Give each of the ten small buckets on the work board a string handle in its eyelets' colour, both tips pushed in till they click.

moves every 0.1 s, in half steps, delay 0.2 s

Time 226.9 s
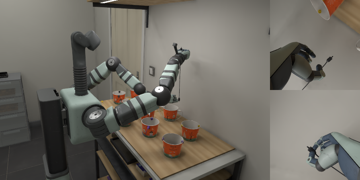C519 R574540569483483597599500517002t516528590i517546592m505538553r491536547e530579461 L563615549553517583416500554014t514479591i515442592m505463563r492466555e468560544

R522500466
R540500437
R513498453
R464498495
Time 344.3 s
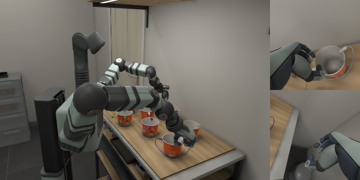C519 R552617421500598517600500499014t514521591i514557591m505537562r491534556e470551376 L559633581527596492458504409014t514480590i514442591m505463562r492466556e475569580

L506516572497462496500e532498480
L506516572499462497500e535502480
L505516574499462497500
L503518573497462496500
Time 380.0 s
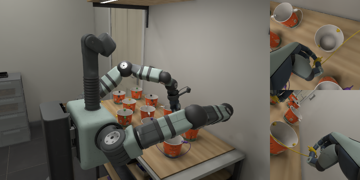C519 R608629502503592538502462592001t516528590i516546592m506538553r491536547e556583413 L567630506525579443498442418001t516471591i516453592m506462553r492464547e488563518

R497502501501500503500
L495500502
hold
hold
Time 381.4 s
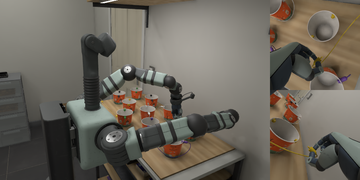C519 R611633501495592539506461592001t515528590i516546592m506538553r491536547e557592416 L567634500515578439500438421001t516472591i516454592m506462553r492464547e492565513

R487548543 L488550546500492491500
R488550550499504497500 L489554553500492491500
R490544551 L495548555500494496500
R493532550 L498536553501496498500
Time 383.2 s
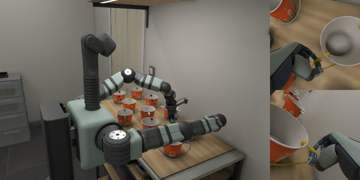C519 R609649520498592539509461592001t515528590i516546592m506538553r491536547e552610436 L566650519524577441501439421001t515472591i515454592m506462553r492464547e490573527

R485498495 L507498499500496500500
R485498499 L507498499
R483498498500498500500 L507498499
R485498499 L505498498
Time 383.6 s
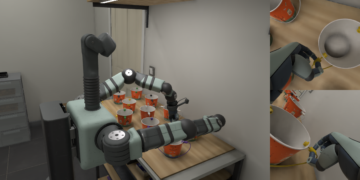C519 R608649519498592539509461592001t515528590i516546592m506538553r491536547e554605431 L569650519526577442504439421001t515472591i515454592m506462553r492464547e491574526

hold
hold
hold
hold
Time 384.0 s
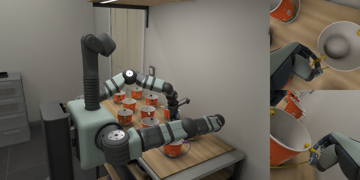C519 R607649519498592540508461592001t512529590i515546592m506538553r491536547e555603430 L570650519527577442505439421001t514472590i515454592m506462553r492464547e492575525

hold
R490500502497500501500 L501498498503502499500
R487502503486500502500 L501498498514502498500
R487502503477498502500 L501498498523500498500
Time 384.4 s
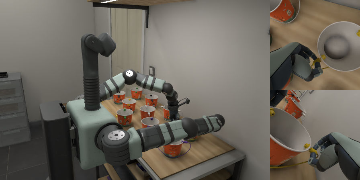C519 R607649519498592539508461592001t512529590i515546592m506538553r491536547e555603430 L570650519527577442505439421001t514472590i515454592m506462553r492464547e492575525

R486502502494498499500 L504498497505500498500
R487502500519500498500 L503500499480500499500
R487502498531500500500t507515493i504483487 L504500500466500501500
R487502500531498500500 L504500500469502500500
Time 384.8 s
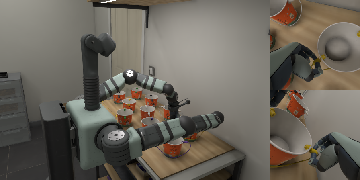C519 R606649519498594534508466594000t510529590i515546592m506538553r491536547e553602433 L570650519527580447504444417001t514472590i515454592m506462553r492464547e493574522

R487502500509498500500 L503498499494502499500
R487502503484498501500 L502496496517500497500
R487500503481500502500 L501496494519500498500
R486500502491500500500 Lt504485493
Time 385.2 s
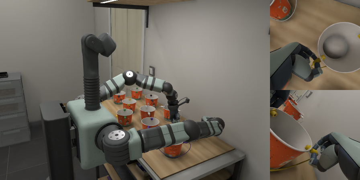C519 R606649519498589545508455589000t510529590i516546592m506538553r491536547e556604427 L570650519526573438505434425001t513472590i515454592m506462553r492464547e492577527

R487502503t509515493
hold
hold
hold
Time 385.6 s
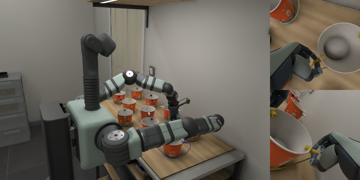C519 R606649519498592540509461592000t510529590i516546592m506538553r491536547e555602429 L570650519527577442505439421001t513472590i515454592m506462553r492464547e493575525

hold
Rt510515493
R487502503497498501500 L503498499503502499500
R487502504483498503500 L504498497515504501500
R487502504477498502500 L504498497523506503500
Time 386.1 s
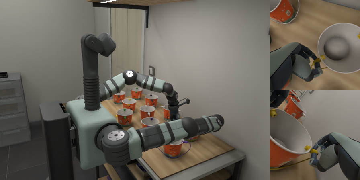C519 R606649519498592539509461592000t510529590i516546592m506538553r491536547e555602429 L570650519527577442505439421001t513472590i515454592m506462553r492464547e493575525

R485502504496500500500 L505498498504508506500
R484502501521500499500 L507498499480508508500
R484502501534498499500t511516493i504484487 L507498499468506506500
R484502501530498499500 L504498500471504504500t505485493
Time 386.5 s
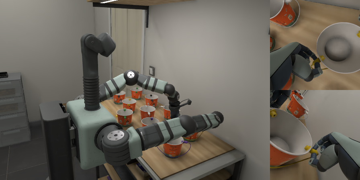C519 R605649518498594534509466594000t510529590i516546592m506538553r491536547e553601433 L570650519522581445503443418001t513472590i515454592m506462553r492464547e495575520

R485502504504498500500 L503498499496502500500
R484502505484498501500 L502498496517500497500
R483500507482500500500 L502498496517500497500
R484502505
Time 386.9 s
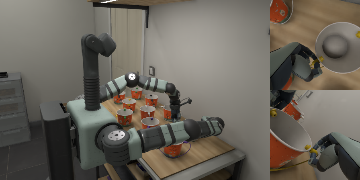C519 R606648518498589545508456589001t511529590i516546592m506538553r491536547e556603426 L571650519519575437503435424001t512471590i515454592m506462553r492464547e495578522

R484504505497498501500
L504498497
Lt507485493
hold
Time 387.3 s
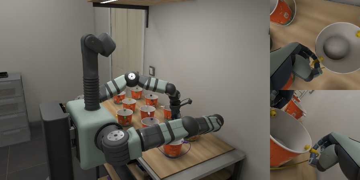C519 R606648518498592539508461592001t512529590i516546592m506538553r491536547e555601429 L571650519519578441503439421001t512471590i516454592m506462553r492464547e496577520

hold
hold
R486504506487500509500 L504498497515502496500
R485506508478500518500 L504498496524502496500
R481504506495498520500 L504498496507500499500
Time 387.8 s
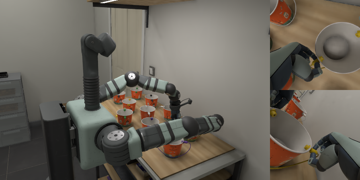C519 R606649518498592539509462592001t512529590i516546592m506538553r491536547e555601429 L571650519520579441503440420001t513472590i516454592m506462553r492464547e495577521

R480506504519498516500 L505498498482500500500
R483506503533498510500 L507500499468500502500
R480504504531498505500 L507500499470502503500
R480504504508498502500 L505498498493502501500
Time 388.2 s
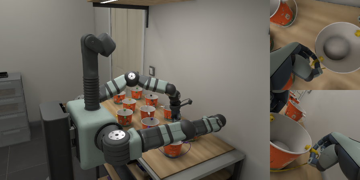C519 R605649518487591540513461591001t513529590i516546592m506538553r491536547e554607433 L571650519520578441503439421001t513472590i516454592m506462553r492464547e496576520

R481502506484498501500 L504496497515500496500t504484490i504515489
R480500508482498500500 L503496495518500496500
hold
R482502504497498501500
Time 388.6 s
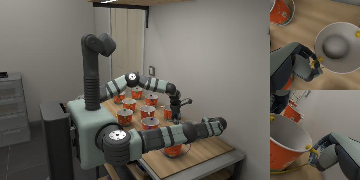C519 R605649518486590542514459590001t513528590i516546592m506538553r491536547e555608430 L571650519520577440504438422001t512471590i515454592m506462553r492464547e496577521

R484502505
hold
hold
R483502503513504496500 L504498497487502500500
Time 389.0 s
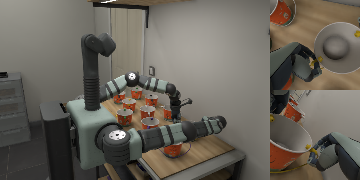C519 R605649518486590541514461591001t514528590i516546592m506538553r491536547e554607431 L571650519520578441503439421001t512471589i515453592m506462553r492464547e496577520

R481502502528510489500 L504498496477502502500t505485492
R480502499533514488500 L506498496494502499500
R479502501530512488500e514508455 L506496496513502497500
R479502503507506495500 L504496496504500497500
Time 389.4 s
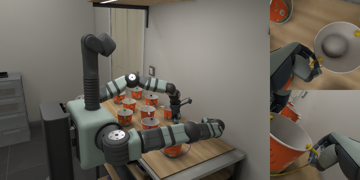C519 R605649518493585552517449585001t514529590i515546592m506538553r491536547e556605426 L571650519519573434504432427001t511471589i516454591m506462553r492464547e496579522

R479502507482502500500 L506498496487500500500
R478500513467498504500t502516490i504484489 L504500500496502498500
R480502512462498503500 L504498500515502496500
R482504509462498503500 L504498496504502497500
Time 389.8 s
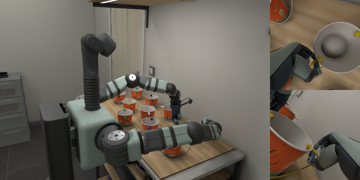C519 R605649518499585553520448583001t515529591i515547592m506538553r491536547e558602420 L572650519519573434504432427001t511471589i516454591m506462553r492464547e496579522

R485504504467498504500 L504498496486502502500
R484504505490498502500 L504498500496500500500
R484504505516498499500 L504498497517500497500
R484504501518498500500 L503498495520502496500
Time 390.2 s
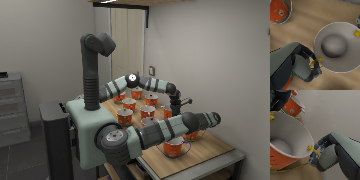C519 R604649518497595532520469593000t512529590i515547592m506538553r491536547e555595428 L572650519519572434504432427001t511471589i516454591m506462553r492464547e496579521

hold
hold
L503500499
R486504506
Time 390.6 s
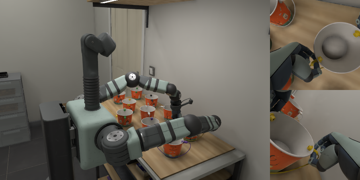C519 R604649518498591541520461590000t512530589i515547592m506538553r491536547e556597425 L572650519520578441503439421001t512471589i516454591m506462553r492464547e496577520

hold
Rt506515492
R487504504500492500500 L501498498500504500500
R490504506500486500500t505512494i503486491 L500500500500508500500t504487494i503513492
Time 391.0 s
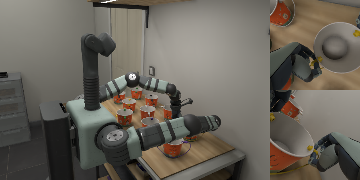C519 R604649518498591540520461590000t512530589i515547592m506538553r491536547e556597425 L572650519520578441503439421001t512471589i516454591m506462553r492464547e496577519

R490504506500484500500t502505498i501494497 L498500499500512500500t501495498i501505497
R490502506500486500500t499500500i500500501 L498498499501510498500t499500500i500501500
Rt499500500i500501500 L498498499501506498500t500501500i500499500
R492502503500496500500t500499500 L498498499500504500500
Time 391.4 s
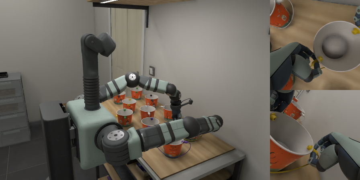C519 R605649518495591540513461591002t513529589i515547592m506538553r491536547e555600427 L572650519516578440499439421001t512472589i515453592m506462553r492464547e496577519

Ri500500499 Lt500501499i500499499
Rt501498500i500502499 Lt500503499i500498499
Rt500494500i499507499m500499502r500499502 L496498500t500507501i499492499m500501502r500501502
R495494497t501490500i499511498m500499505r500499504 L495496502t501508501i498489499m500500505r500501504
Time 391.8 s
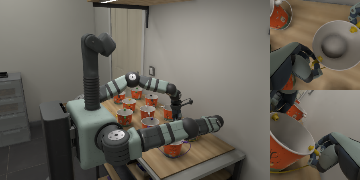C519 R604649519493591540511461591004t512527590i515549593m506538553r491536547e555602429 L572650519515578440497439421004t511474589i515451592m506462553r492464547e496577519

R497480492t501494501i499507500m500498506r500498505 L490480511t502504501i499493500m500500505r500502505
R503462486t502498501m500499506r500499505 L485462517t502500500m500500505r500501505
R510448489t501502501m500500504r500499504 L479444512m500501504r500501504
R517444497t501502500i500499500m500501503r500500503 L474436498t501499500m500501504r500500503
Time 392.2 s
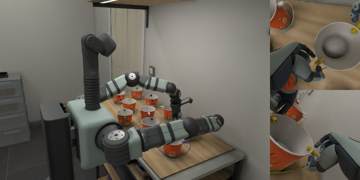C519 R604647518493591540511461591016t513519590i514559591m506536558r491534551e555601428 L571647521515578440497439421016t513481590i514442591m506463558r492466551e496576520

R519450503 L475442492e483474498
R517458506499500497500e472542564 L478452491e494492499
R510470503500500500500e464542571 L483464494e489488495
R498484499e474528547 L488480496
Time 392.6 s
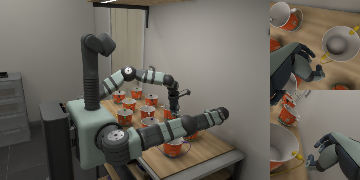C519 R608638518493591540511461591014t514521591i514558592m506537562r491534555e554601431 L567636521515578440497439420014t514480590i514442591m506464562r492466555e491569520

Re489512517
hold
hold
hold
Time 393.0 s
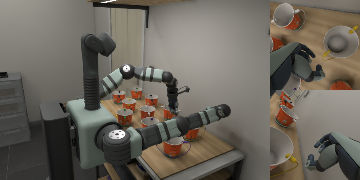C519 R610634519493591540511461591014t514521590i514558592m506537562r491534555e549606441 L565632520515578440497439421014t514480590i514442591m506464562r492466555e489566520

hold
R492498494
hold
hold
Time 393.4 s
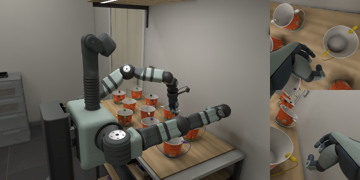C519 R610634519493591540511461591014t514521590i514558592m506537562r491534555e549607441 L565632520515578440497439421014t514480590i514442591m506464562r492466555e489566520

hold
R492482494500502500500e522456457
R489466490
R487456482499504502500
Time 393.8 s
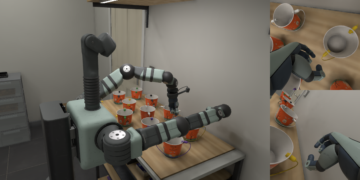C519 R610634518493591540511461591014t514521590i514558592m506537562r491534555e549607441 L565632520515578440497439421014t514480590i514442591m506464562r492466555e489566520

R480468477496508503500
R476472468494514504500
R472476461493516505500
R469478455495518506500
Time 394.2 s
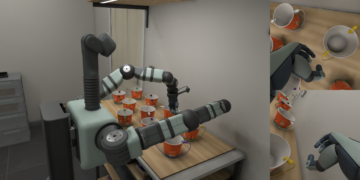C519 R609626515494592539516462591014t514521590i514558592m506537562r491534555e554593428 L565632520515578440497439421014t514480590i514442591m506464562r492466555e489566520

R462482443492524507500
R456486431488530510500
R453490425487532512500
R452492427487532512500e482464428
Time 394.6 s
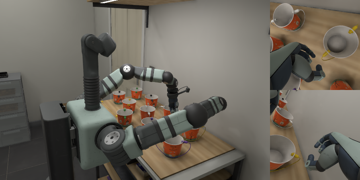C519 R603622504496594535532468589014t514521590i514558592m506537562r491534555e554579411 L566632520515578440497439421014t514480590i514442591m506464562r492466555e489566520

R452492427488532510500
R455490426487532509500
R455490426487532512500
R454488427487532512500
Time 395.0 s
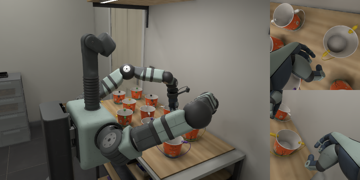C519 R593620488496596529555478581014t514521590i514558592m506537562r491534555e550570394 L565632520515578440497439421014t514480590i514442591m506464562r492466555e489566520

R455488428488532510500
R455488428487532509500
R457490429488532510500e475488465
R462490434488528510500e481494470
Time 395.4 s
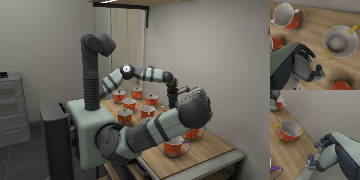C519 R584618472494597522574489567014t514521590i514558592m506537562r491534555e543563382 L565632520515578440497439421014t514480590i514442591m506464562r492466555e489566520

R467492445489524508500
R475494461493518505500
R485498481
hold
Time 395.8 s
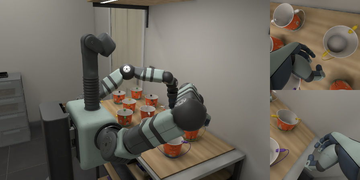C519 R577617459492598516586499551014t514521590i514558592m506537562r491534555e538561375 L565632519515578440497439421014t514480590i514442591m506464562r492466555e489566520

hold
hold
hold
R496498503
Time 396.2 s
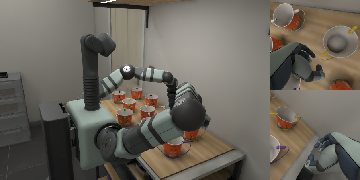C519 R576617457492598516587500549014t514521590i514558592m506537562r491534555e537560374 L566632520515578440497439421014t514480590i514442591m506464562r492466555e489566520

R497498505
hold
hold
hold
B500501500
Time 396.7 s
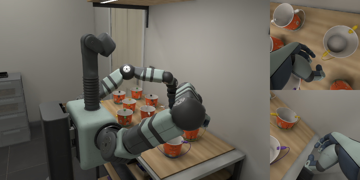C519 R576617458492598516587500549014t514521590i514558592m506537562r491534555e537560374 L565632520515578440497439421014t514480590i514442591m506464562r492466555e489566520

B498505500
B494512500
B490521499
R488494505498500499500 B486529499
